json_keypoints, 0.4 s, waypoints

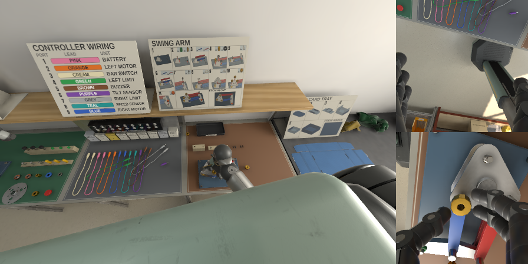R 331 -168 890, 0 1 -100, 98 18 0, 27, tips 0 -23 145, 23 19 146, 0 21 147, -23 94 136. L 361 429 1403, 0 0 -100, 0 -100 0, 126, tips 0 76 145, 23 -74 147, 0 -74 147, -23 -74 147. Base. Head -13 56. Camera 122 -15 1639, 54 -13 -83, -22 -97 0
{"right": {"points": [331.2, -169.1, 1009.6, 308.6, -172.5, 889.5, 354.3, -163.9, 889.7], "thumb": [0.0, -22.8, 144.6], "index": [23.0, 19.5, 146.0], "middle": [0.0, 21.4, 146.9], "ring": [-23.0, 94.0, 136.0]}, "left": {"points": [361.5, 429.2, 1522.9, 361.3, 356.0, 1403.0, 361.2, 502.1, 1402.8], "thumb": [0.0, 75.7, 144.9], "index": [23.0, -74.0, 146.5], "middle": [0.0, -74.0, 146.5], "ring": [-23.0, -74.0, 146.5]}, "base": [0.0, 0.0, 0.000], "head": [-0.227, 0.976]}

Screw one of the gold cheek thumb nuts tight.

{"right": {"points": [336.8, -164.0, 1009.8, 326.6, -184.4, 889.7, 347.8, -142.8, 889.9], "thumb": [0.0, -22.9, 144.8], "index": [23.0, 21.4, 146.6], "middle": [0.0, 21.3, 147.0], "ring": [-23.0, 101.8, 129.7]}, "left": {"points": [361.2, 429.2, 1523.0, 361.0, 356.0, 1403.2, 360.9, 502.1, 1402.9]}, "base": [0.0, 0.1, 0.000], "head": [-0.225, 0.976]}
